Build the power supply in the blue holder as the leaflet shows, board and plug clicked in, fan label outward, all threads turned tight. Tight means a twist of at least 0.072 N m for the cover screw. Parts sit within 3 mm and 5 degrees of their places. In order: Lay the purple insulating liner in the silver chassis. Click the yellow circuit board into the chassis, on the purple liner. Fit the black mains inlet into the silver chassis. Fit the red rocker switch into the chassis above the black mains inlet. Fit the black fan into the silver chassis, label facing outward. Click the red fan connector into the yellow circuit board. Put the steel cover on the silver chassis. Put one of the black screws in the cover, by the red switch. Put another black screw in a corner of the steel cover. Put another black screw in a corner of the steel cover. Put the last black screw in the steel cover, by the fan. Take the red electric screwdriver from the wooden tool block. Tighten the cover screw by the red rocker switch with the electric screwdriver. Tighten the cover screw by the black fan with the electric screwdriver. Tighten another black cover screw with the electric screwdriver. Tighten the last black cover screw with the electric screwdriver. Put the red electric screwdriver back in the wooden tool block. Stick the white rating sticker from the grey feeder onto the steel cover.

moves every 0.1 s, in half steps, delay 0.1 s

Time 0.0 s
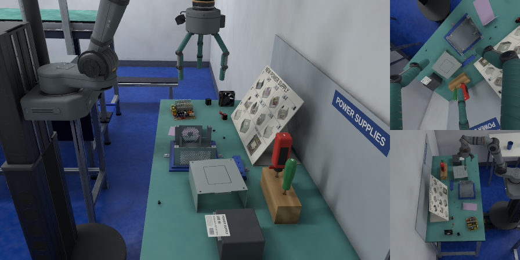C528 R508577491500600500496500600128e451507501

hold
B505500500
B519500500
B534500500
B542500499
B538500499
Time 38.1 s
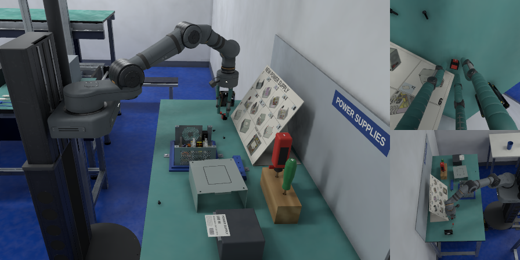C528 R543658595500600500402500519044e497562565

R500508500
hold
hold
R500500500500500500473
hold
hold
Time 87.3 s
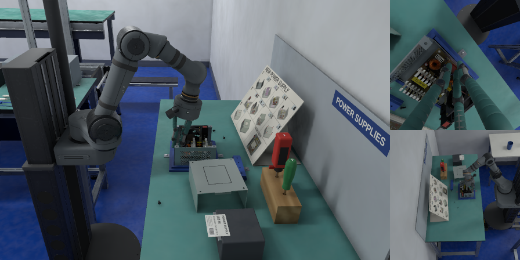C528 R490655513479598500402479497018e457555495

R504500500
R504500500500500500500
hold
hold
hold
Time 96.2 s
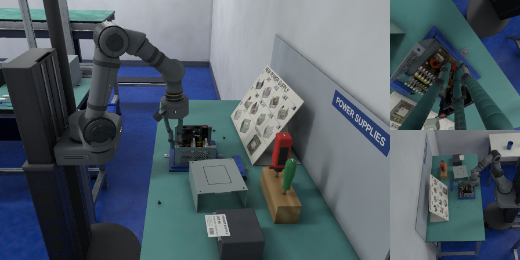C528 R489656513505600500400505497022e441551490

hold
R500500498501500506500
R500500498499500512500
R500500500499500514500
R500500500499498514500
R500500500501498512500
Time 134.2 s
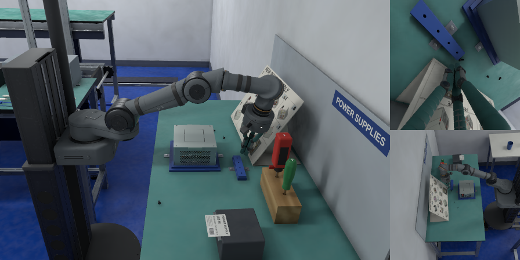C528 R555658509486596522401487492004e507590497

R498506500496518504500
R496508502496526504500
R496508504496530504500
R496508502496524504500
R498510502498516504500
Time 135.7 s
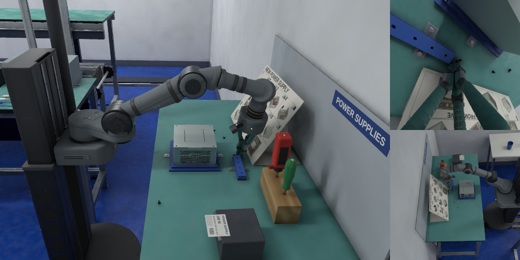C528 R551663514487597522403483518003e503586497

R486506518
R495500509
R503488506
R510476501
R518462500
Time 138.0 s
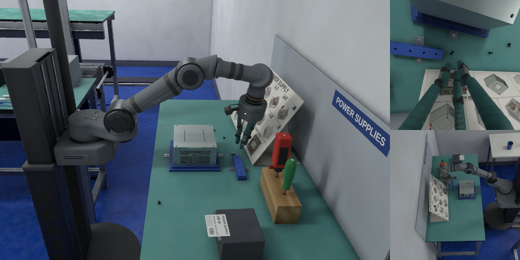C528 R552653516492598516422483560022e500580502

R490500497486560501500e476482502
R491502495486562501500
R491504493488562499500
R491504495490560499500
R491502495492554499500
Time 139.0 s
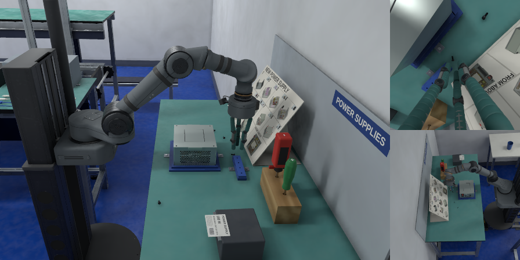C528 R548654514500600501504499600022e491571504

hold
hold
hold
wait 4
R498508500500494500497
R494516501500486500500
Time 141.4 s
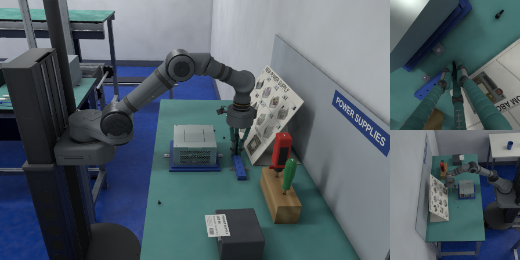C528 R547664513500600500494500600012e492573504

R500502500
hold
hold
R500488500
R498472502
R493452511500494498500
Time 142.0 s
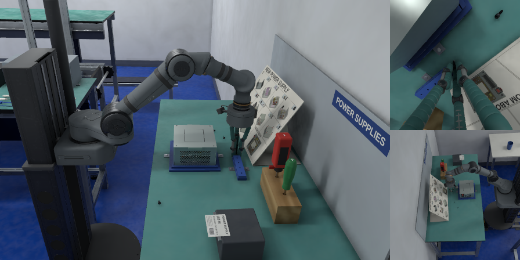C528 R547662513500600500495500600012e492573504

R482438522497484494500
R464434540497470490500
R449434555497458486500
R448440560497456486500
R453448553497460488500
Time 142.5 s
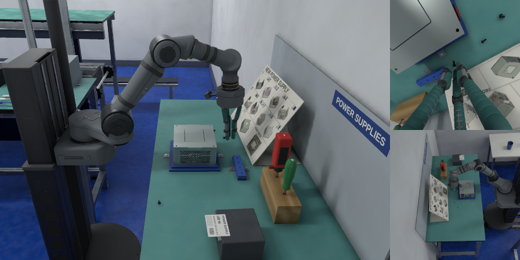C528 R539646523509600499470503595012e480563506

R462460542497468490500
R471468533499474494500
R480478522500482496500
R489486513500490498500
R495494507
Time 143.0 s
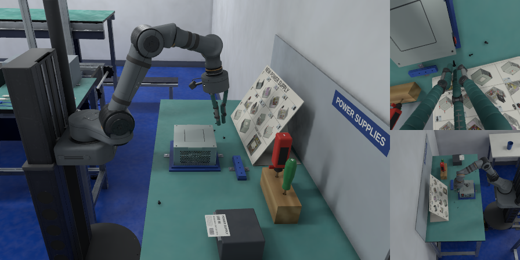C528 R531637532517598501448509585012e466555507

hold
hold
hold
hold
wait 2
R500506500501500492500
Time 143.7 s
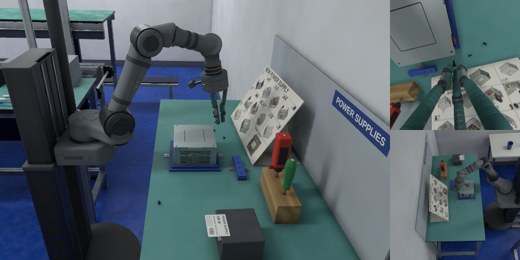C528 R530637532517599501448508585012e465555507

R498512500500500482500
R494516499501500470500
R492518501502500462500
R492516501503500466500
R492512503501500474500
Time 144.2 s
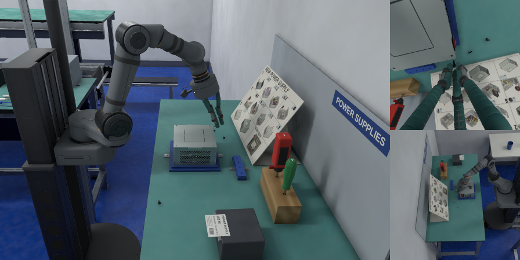C528 R529641532540592501451520585012e455552503

R494506503502500484500
R492498503501498492500
R492494499500500496500
R494492499
R494492499
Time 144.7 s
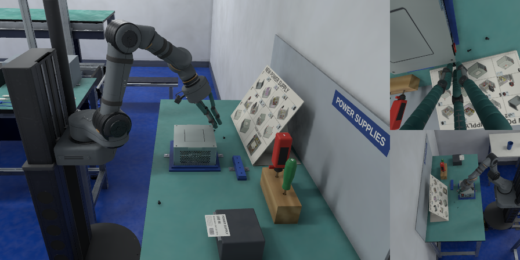C528 R527641532550586502454525585012e448551500

R494490501500500504500
R494494499501500510500
R498496498500500518500
R500500498497500530500
R502502500498500538500
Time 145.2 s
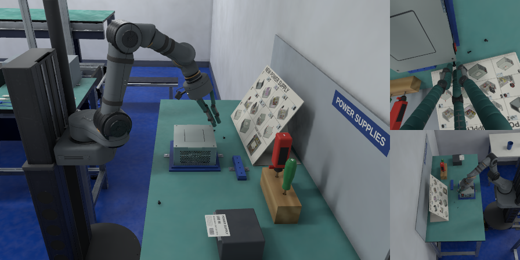C528 R526639532541591502452520585012e449551500

R500502500498500544500
R500500500498500544500
R498498500498500536500
R498496500499500526500
R494490499500500516500
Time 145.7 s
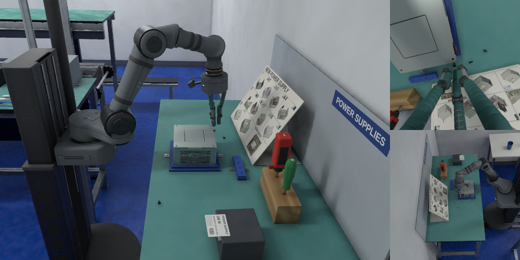C528 R526639533505600501447502585012e467556508

R490486499499500508500
R488490497
R488496497
hold
hold
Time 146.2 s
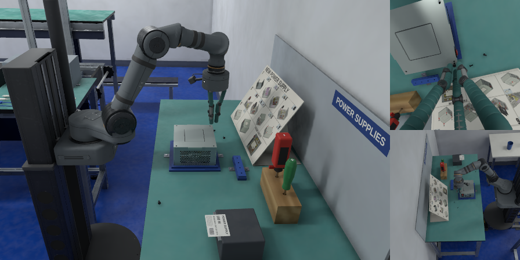C528 R524636532500600501447499585012e470557509

hold
hold
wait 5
R498502500499500494500
R498504502501500488500
R496504500500500484500
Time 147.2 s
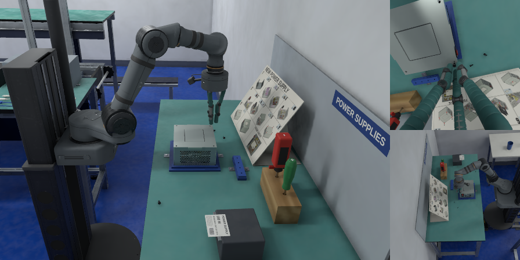C528 R523637532502600500447501585012e469556509

R496504500502500484500
R498504502501500490500
R500504502502500496500
hold
R500500498500500500500
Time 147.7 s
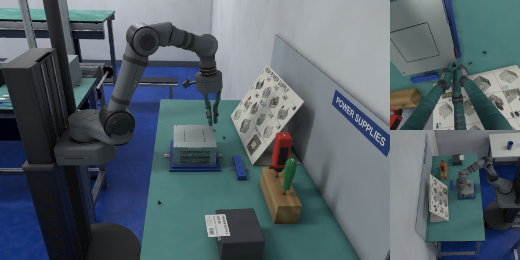C528 R523638533512599501447505585012e462554506

hold
R500500500
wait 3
R500502500
R500504500
R500506500
R500508500
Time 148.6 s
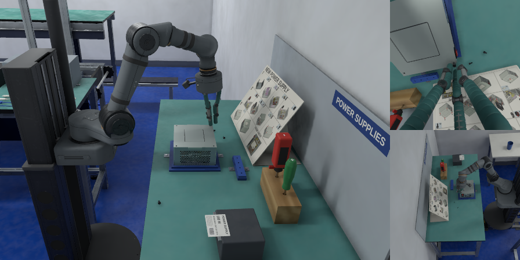C528 R523638532512599501447505585012e462554506

R500510500e501506494
R500510500
hold
hold
hold
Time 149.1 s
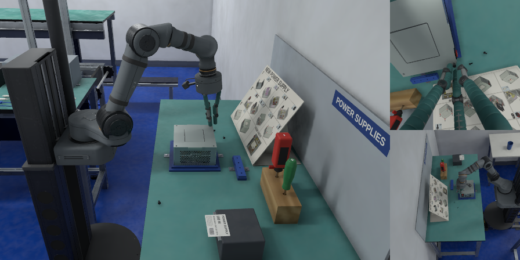C528 R523639532512599501448505585012e463555506

hold
hold
R502496500
R504488500
R502486500
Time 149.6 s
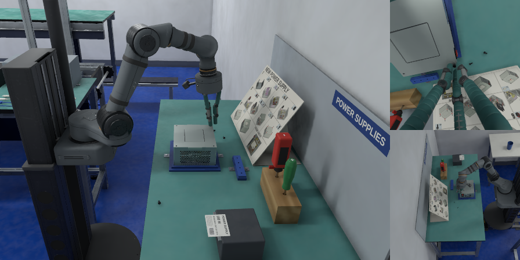C528 R523638532512599501447505585012e463555506

R500490500
hold
R502498500
hold
hold
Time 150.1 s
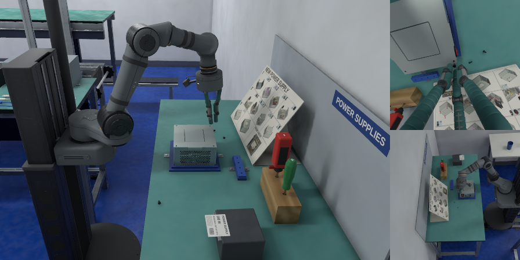C528 R523637532512599501447505585012e462554506

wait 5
R498504500500500504500
R498506500499500510500
R498506500499500512500
R498508500499500512500
R498506500
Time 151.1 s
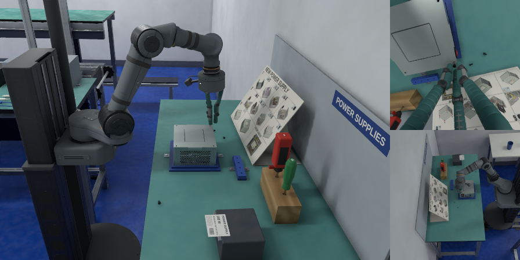C528 R523638532505600501447502585012e466555507

R500506500
hold
hold
hold
R500500500500500502500
hold
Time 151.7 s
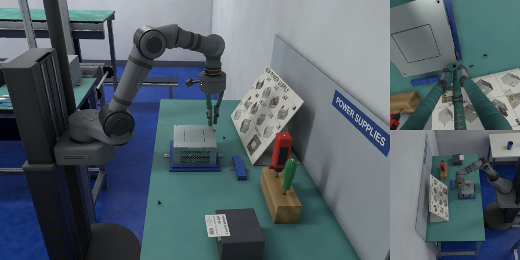C528 R523639532503600501447501585012e467556508

hold
hold
R500502498
R502504498
R500506500
R500506500
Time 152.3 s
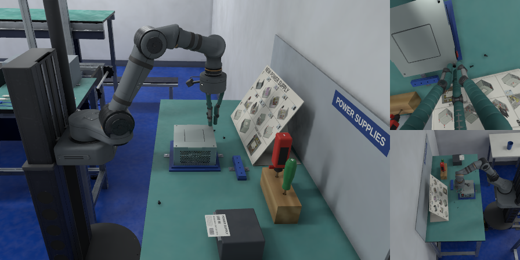C528 R523639532503600501447501585012e468557508

R500504500
R500504500
hold
hold
hold
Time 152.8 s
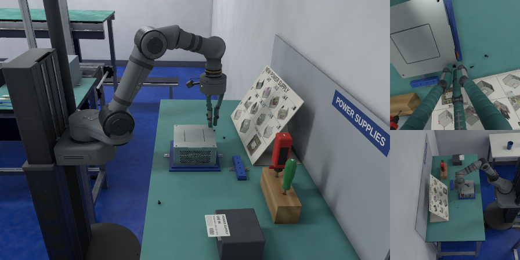C528 R523640532503600501447501585012e468557508

hold
hold
hold
R500500500500500500508
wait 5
R500486500500500500506
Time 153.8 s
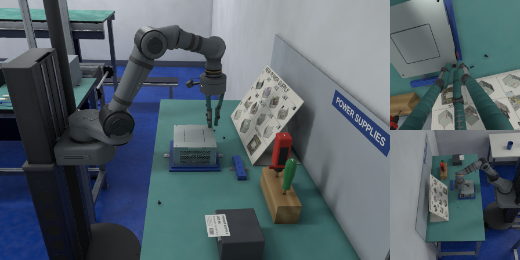C528 R523640532503600501447501585020e468557508

R502472502500504500500
R509472507500522500500
R515480513500540500500
R520490518500554502500
R522498520502564502500
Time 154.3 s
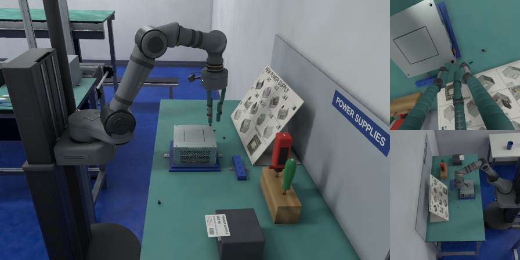C528 R524635534503600501461500592026e469556509

R524502522502568500500
R524502522500568500500
R524506522500568500500
R524512522502568500500
R524528520502568500500
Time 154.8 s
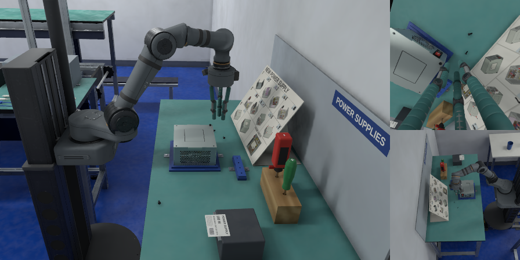C528 R531635539501600500521500598026e476559515

R524542522500568500500
R524556520500562500500
R520560518502554500500e527528509
R515556513502546500500
R511544509502536500500
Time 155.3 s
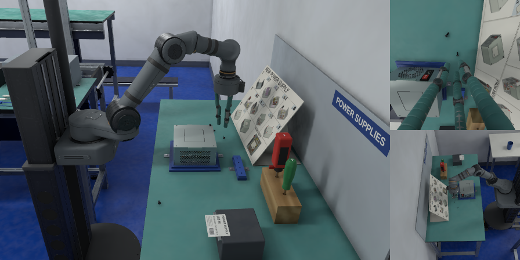C528 R537647545500600500572500570026e484565520

R507530509500524500500
R505518506500514498500
hold
R500502498500502500500
hold
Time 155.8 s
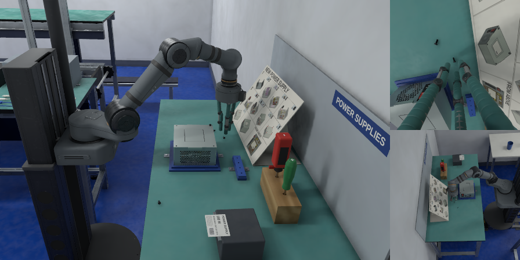C528 R539654546501600500585500553026e487568522

hold
hold
hold
hold
R500514498500496500500
R500528496500490500500
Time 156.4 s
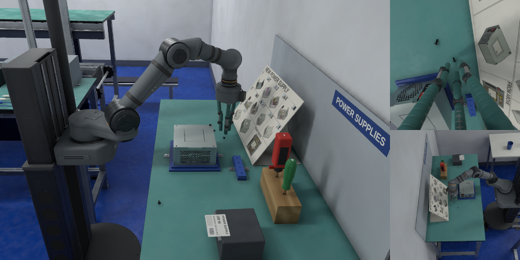C528 R539654546500600500585500553026e487569522

R500536496502488500500
R502536496502490500500
R500530496500494500500
R500520500500496500500
R500510502
